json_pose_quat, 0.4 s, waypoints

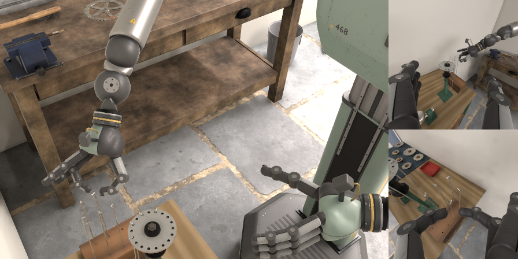R 762 -114 1053, 54 51 -67, 69 -72 0, 19, tips 0 -19 129, 23 103 129, 0 17 130, -23 101 131. L 554 175 1193, 68 -70 -20, -71 -70 3, 126, tips 0 76 145, 23 -74 147, 0 -74 147, -23 -74 147. Base. Camera 867 410 1761, -40 -57 -72, -83 56 1
{"right": {"position": [0.762, -0.114, 1.053], "rotation": [0.153, -0.849, -0.339, -0.376], "gripper": 0.019, "thumb": [0.000, -0.019, 0.129], "index": [0.023, 0.103, 0.129], "middle": [0.000, 0.017, 0.130], "ring": [-0.023, 0.101, 0.131]}, "left": {"position": [0.554, 0.175, 1.193], "rotation": [0.255, 0.718, -0.291, 0.579], "gripper": 0.126, "thumb": [0.000, 0.076, 0.145], "index": [0.023, -0.074, 0.147], "middle": [0.000, -0.074, 0.147], "ring": [-0.023, -0.074, 0.147]}, "base": [0.000, 0.000, 0.000]}

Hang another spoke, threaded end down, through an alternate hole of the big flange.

{"right": {"position": [0.767, -0.109, 1.051], "rotation": [0.152, -0.849, -0.338, -0.376], "thumb": [0.000, -0.020, 0.129], "middle": [0.000, 0.017, 0.131], "ring": [-0.023, 0.104, 0.129]}}
